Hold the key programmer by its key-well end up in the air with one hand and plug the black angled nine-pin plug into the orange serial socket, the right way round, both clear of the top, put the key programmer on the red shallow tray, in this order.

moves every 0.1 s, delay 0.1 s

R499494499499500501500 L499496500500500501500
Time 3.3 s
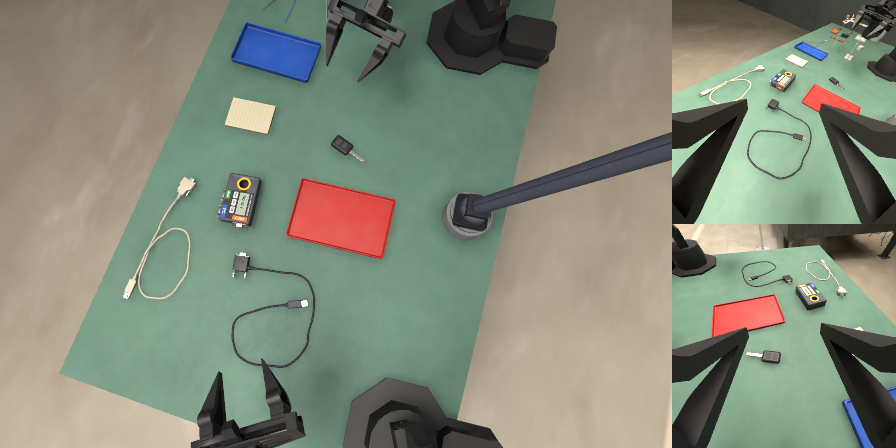C576 R504679366458552426413499549066 L466668235483546587597494522066

R499495498500499502500 L498497501
R499496496501498502500 L497499501499500500500
R496497492503494503500 L494502503498501499500
R492497486507489506500 L491506506496502498500
R486499477512481510500 L486512511492505497500
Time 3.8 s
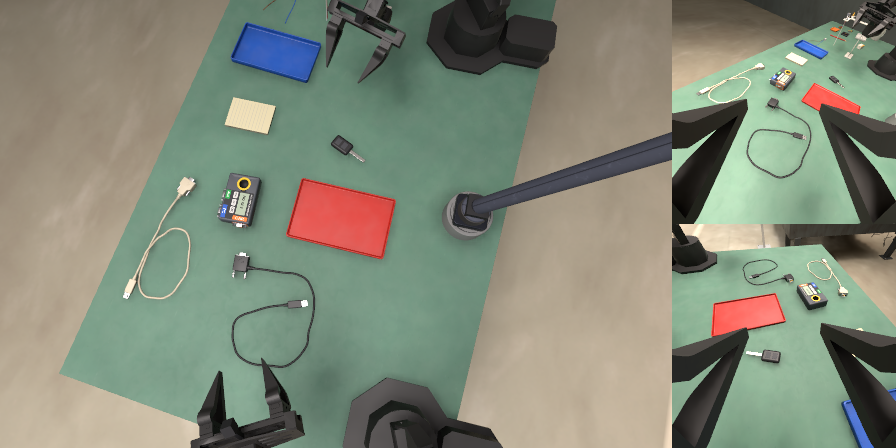C576 R504679365459553426411497546066 L466669235484548586597493522066

R481502469518474514500 L481519516488507496488
R476508463524467517500 L477526523484509496500
R471514460529462519500 L475533530481511496500
R467521461532460521500 L474537537480512498500
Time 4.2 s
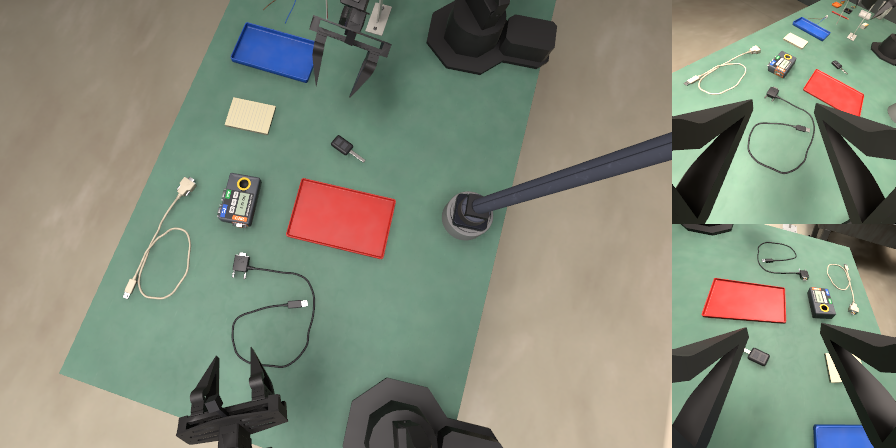C576 R498682357472564428404478518066 L461676240493560580598490516054

R463526463534459522461 L474541541479513500500
R460530466535461522500 L475542546479514502500
R457532468536462522500 L476544552480514504500
R455533471537464523500 L480544557481514506500
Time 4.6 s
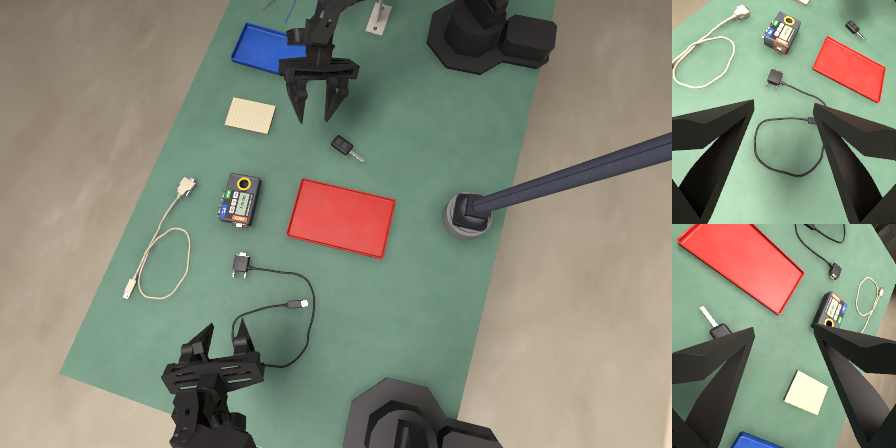C576 R487691346484583446415461465050 L454689252504576564599490505054

R453532473537466523500 L484545561482515509500
R452530475537468524500 L488542561485514510500
R452528476537471524500 L492538558487514511500
R454523477537474524500 L494529550491511509500
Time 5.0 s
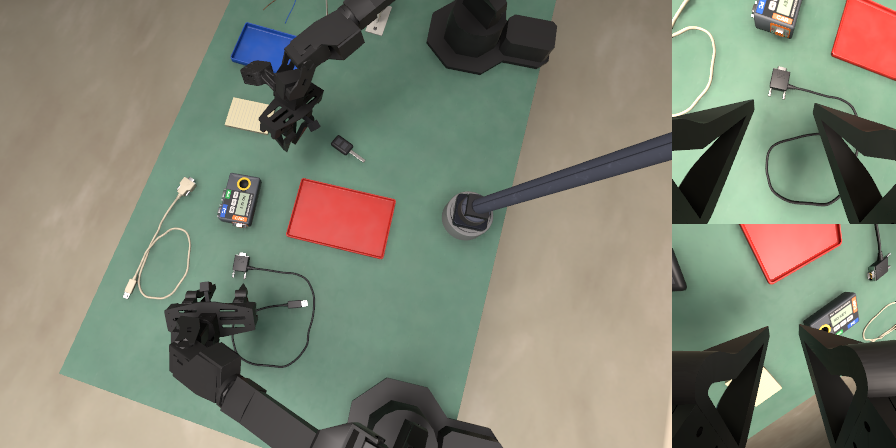C576 R473703339477594476445468423027 L450704269507588547600497491054

R457518478535478524500 L496521539494509508500
R464511480530482522500 L497511527497506506500
R471505483524487519500 L497504517
R479500487517491514500
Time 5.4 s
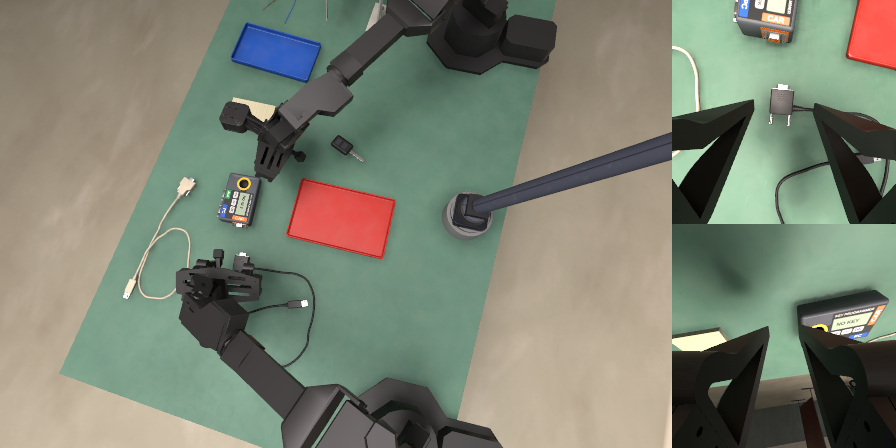C576 R460711333458591504471491405027 L450712280505592540598502482054

R487496491511494510500
R492493494 L496495505501500502500
hold
hold
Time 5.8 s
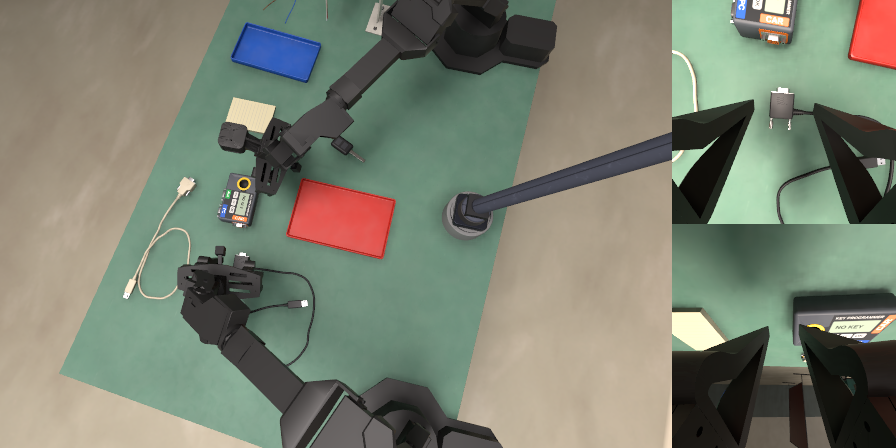C576 R457713331450586513477501403027 L450713281505592539598503481054

hold
R497490497
R495491497498499503500 L496495506
R491492496497499504500 L497498507
R484494494495497505500 L499508507501501501500
R479497493494496506500 L501518506500502501500
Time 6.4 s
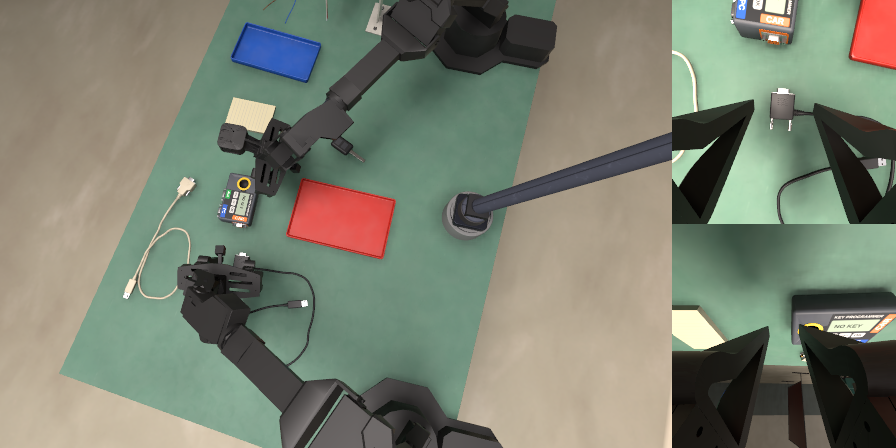C576 R456712331449585512478501402027 L449713281505592539598503481054

R476499493493495507500 L502523506
R476500493493495507500 L503524506499502500500
R480501494 L502520506
R484503497497498504500 L502517506
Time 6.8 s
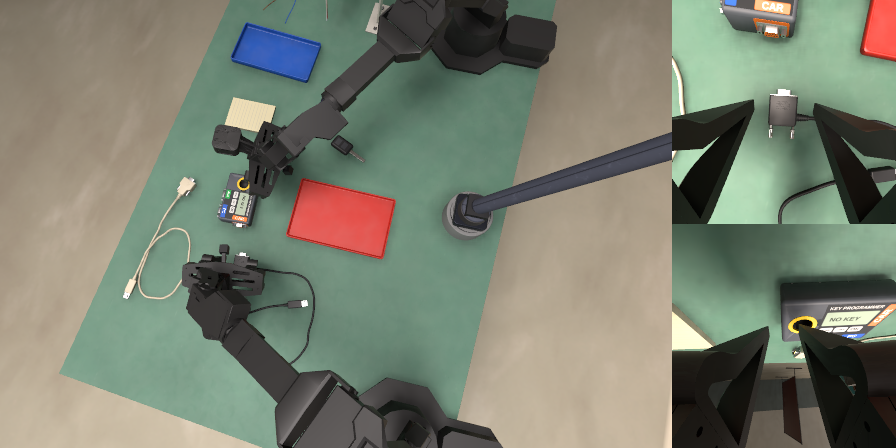C576 R451715329445583505483495402027 L450720282505592538598503479054

R488502499 L501513505
R490501499 L501511505
R491498499498500503500 L501508504
R493495499 L501505503
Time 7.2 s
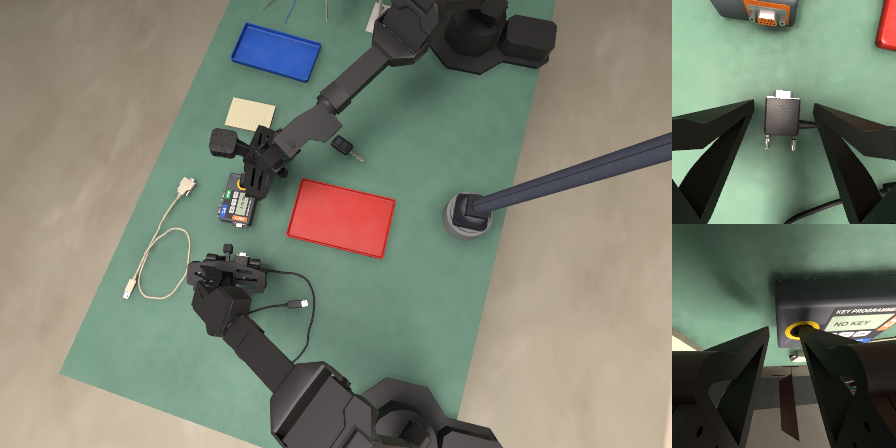C576 R448719328443582503484493401027 L450725283506593537598503478054

hold
R495491499
hold
hold
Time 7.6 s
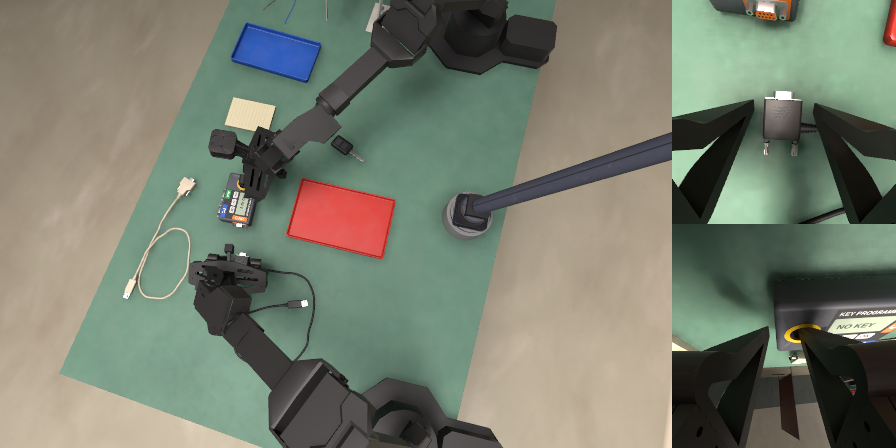C576 R447720328443582503485493401027 L450727284506593537598503479054

R496492499499500502473 L501499502501500500460
L501499502501500500460
L500498502501500500460
L500498501501500500460
R496490499 L500498501501500500467
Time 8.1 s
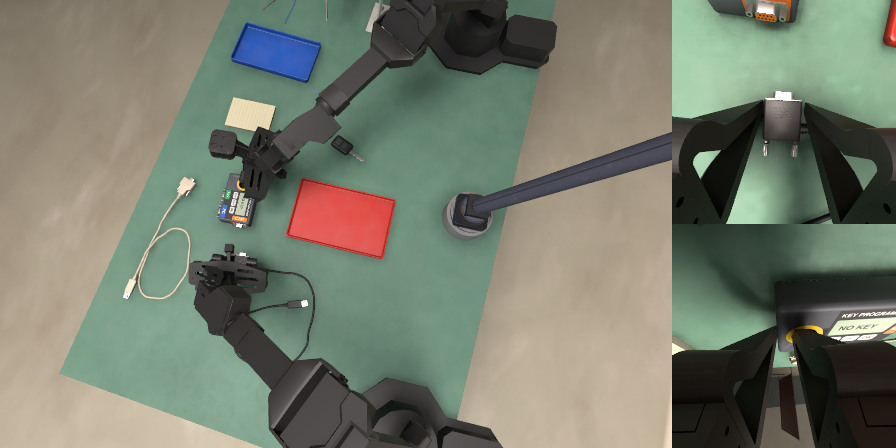C576 R447720328443582503484493401012 L450727284506592538598503479033

hold
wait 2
R496476499497500504500 L497486503502500502500
R497462500496501505500 L495475504503500503500
R502452502 L495462504503500504500
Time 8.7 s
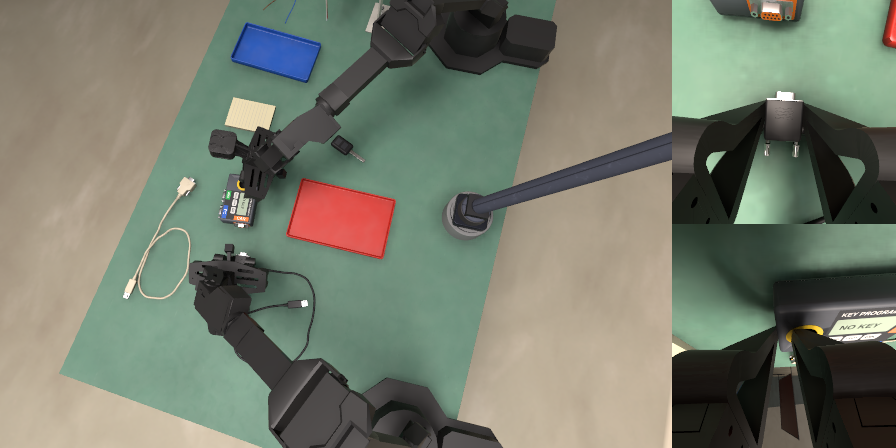C576 R447720328443582503485493401011 L450727284506592538598503478030

R508442504495500504500 L494450504
R512432506494501503500 L494438506506502506500
R515427505491501501500 L497435506508506507500
R520434501487502496500 L504439506511512509500
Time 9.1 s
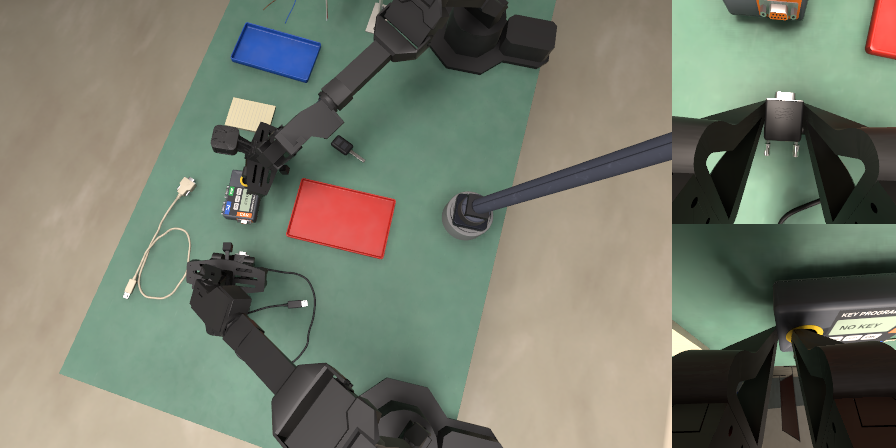C576 R449717331444583504484494402011 L450721284507592538598502478030

R525445496482502491500 L510445506514518511500
R532455491477504485500 L515447508519524515500
R538460485472505480500 L518447509522527518500
R544459479468505476500 L519445509524529522500
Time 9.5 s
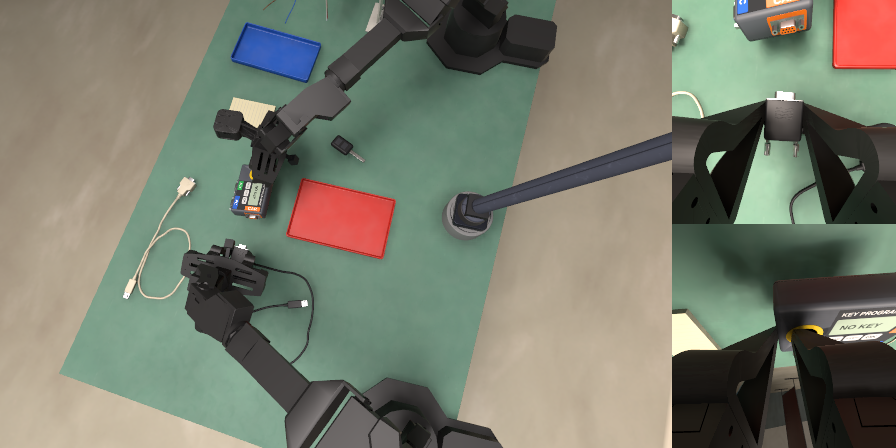C576 R457710330455589495480484403011 L453709285507588546591513461030

R546455475466505474500 L519443509525528524500
R547449472464506473500 L519442507525527527500
R546444471463506473500 L518442505526525529500
R542439470463507473500 L517442503525523532500
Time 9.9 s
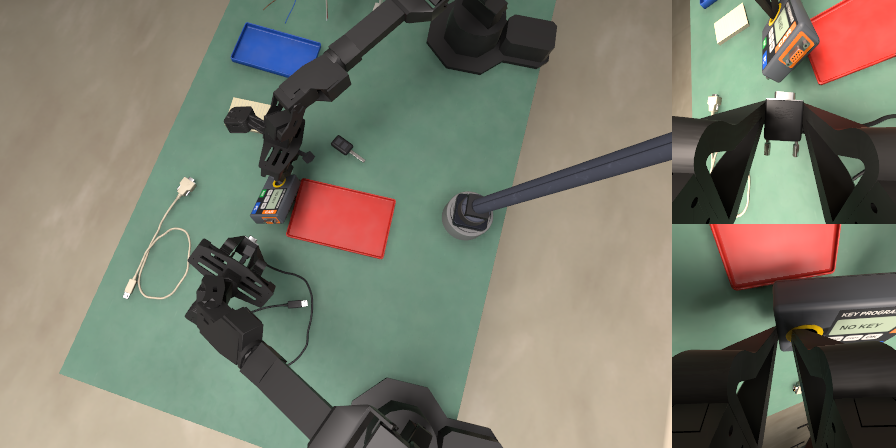C576 R472708323483593469466465413011 L460697288508577563568542440030

R539434471463507473500 L516443501525521533500
R533430473463507474500 L515443500524519535500
R527427475463508475500 L514444498523517537500
R519427480465508477500 L513446495522514538500
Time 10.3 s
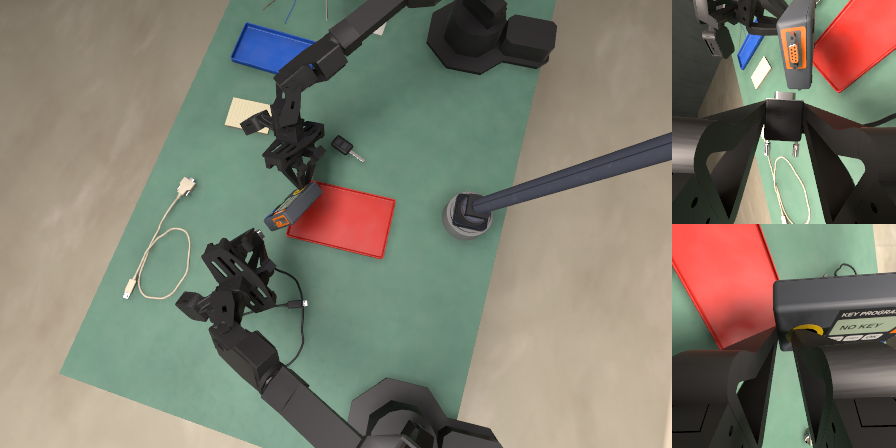C576 R485700314509578438445452432011 L465684289505561579531574441030

R513429485468508480500 L512447493521512539500
R508435490474507486500 L511450491520509539500
R505442494479505491500 L510453490518507537500
R503450497485503497500 L508458489515504532500
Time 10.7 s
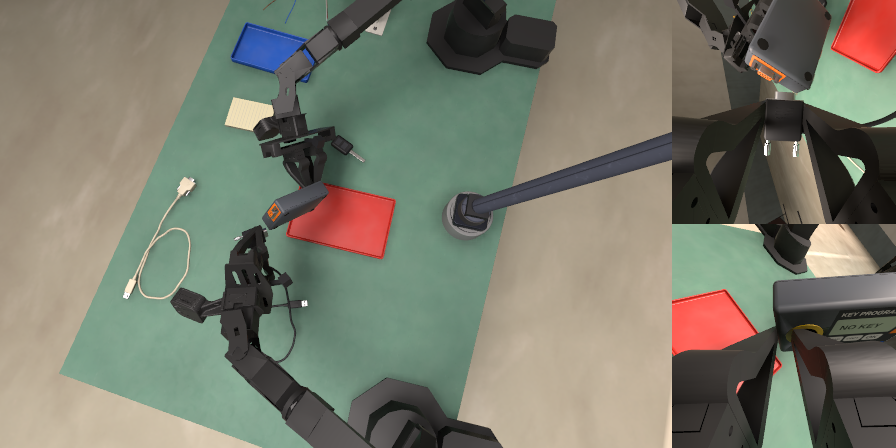C576 R490688308520552417426453452011 L469672288498543590488589457030

R502457500490502500500 L507464490512502527500
L505472491509500519500
L504478493507499513500
hold
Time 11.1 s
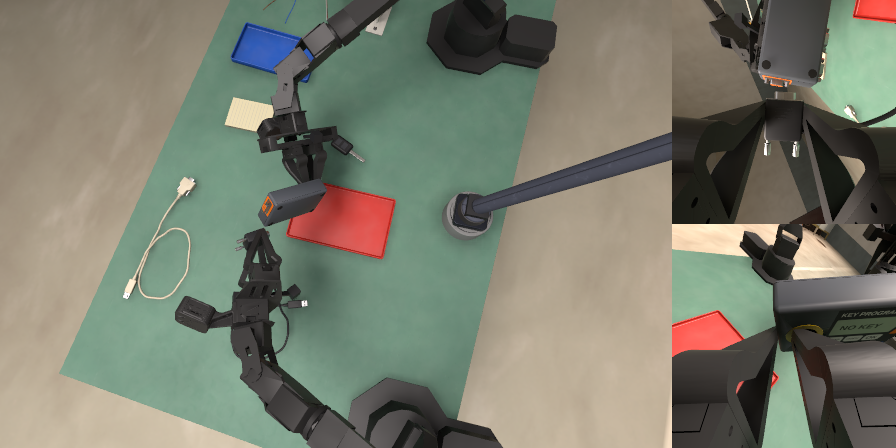C576 R490685307521544412421454459011 L471663286491530595459586469030

hold
hold
hold
L499491502502500503500
L496493506501500502500
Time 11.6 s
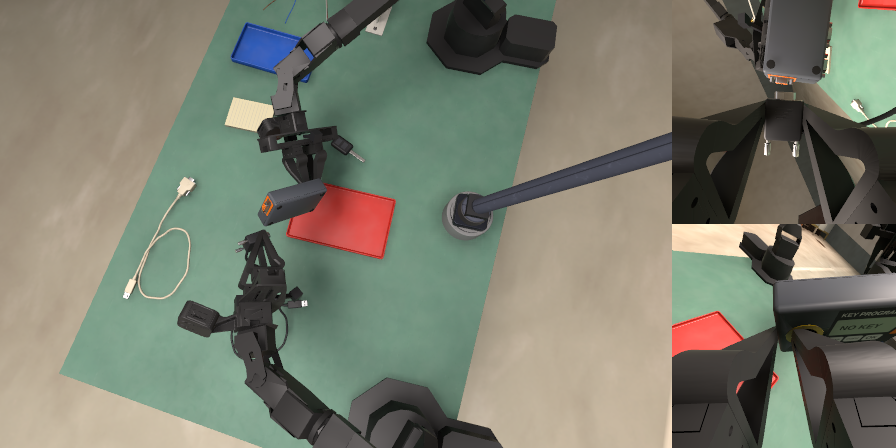C576 R490684307521544412421454459011 L471662285490528596456585471030

L493493512500500503500
L490493519499501504500
L489493525499501505500
L489493528499501505500
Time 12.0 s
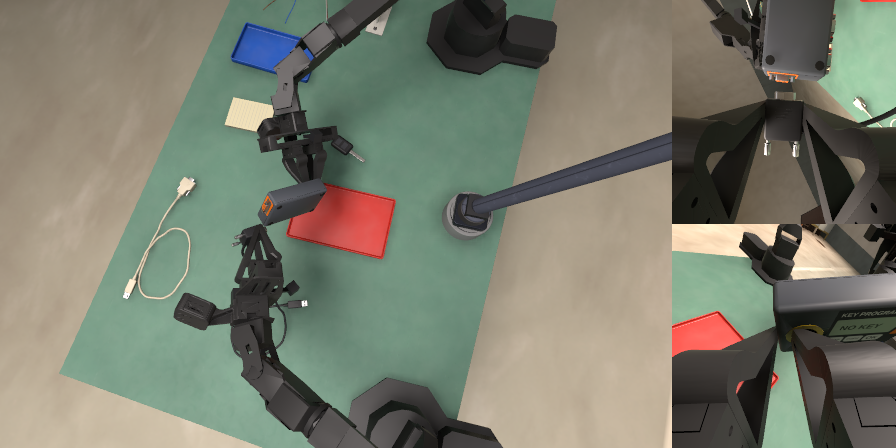C576 R490684307521544412421454459011 L470662288490529595454583470030

L491493527500500505500
L495494523
L499498516501500502500
L502500510500500500500
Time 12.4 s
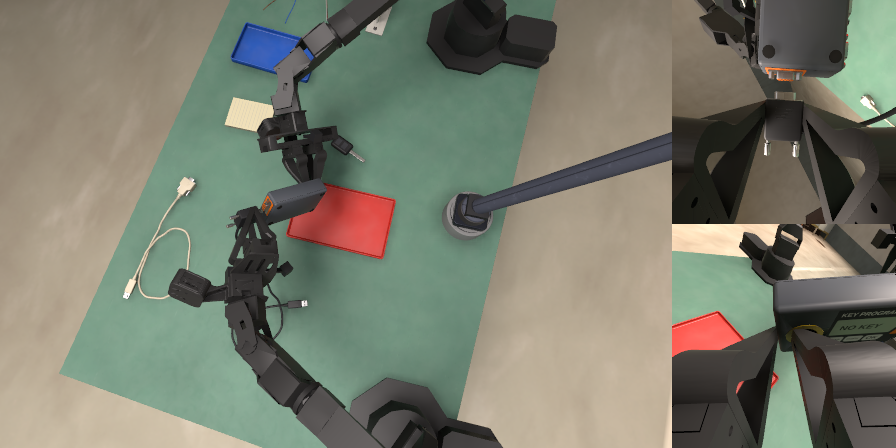C576 R490684307521544412421454459011 L468662295489530595451581469030

L502500505
hold
hold
hold
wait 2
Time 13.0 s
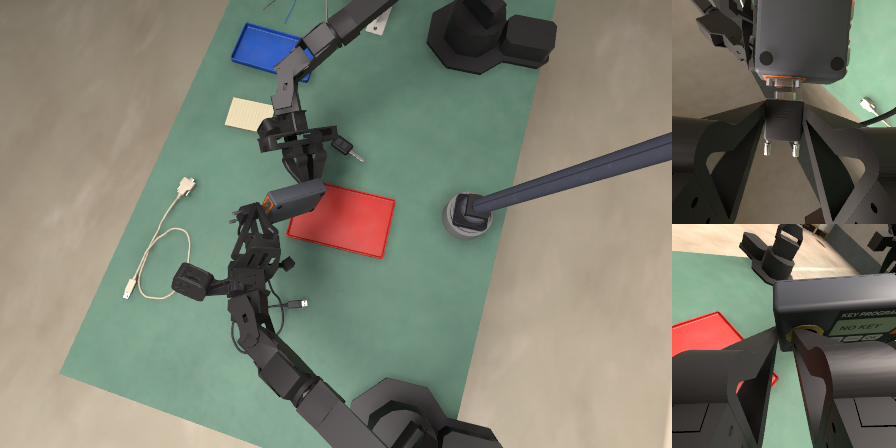C576 R490684307521544412421454459011 L468663297489531595451581468030

hold
R501465502495500505500 L500496502
L501496503
R501465502494500506500 L502496503501501501500
L502496503
L502496503
R502466502495500506500 L503496503
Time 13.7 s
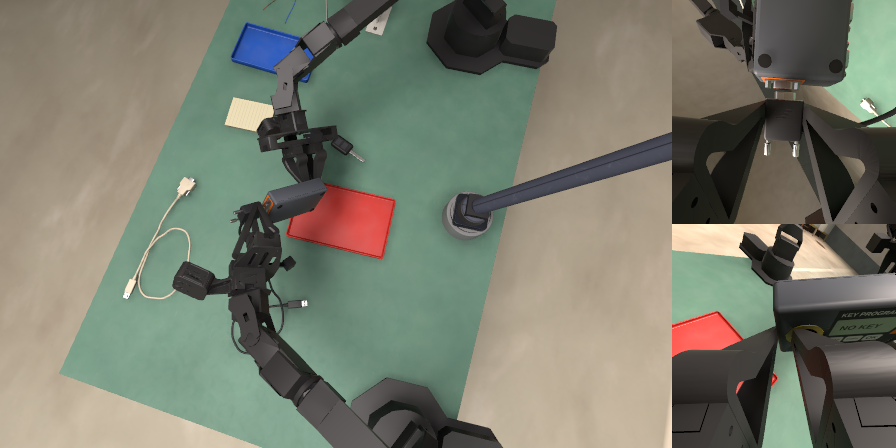C576 R490684307521543412422454459011 L469663297489531595451581468030

L503496503
hold
hold
hold
R498462501494500506500 L501498502
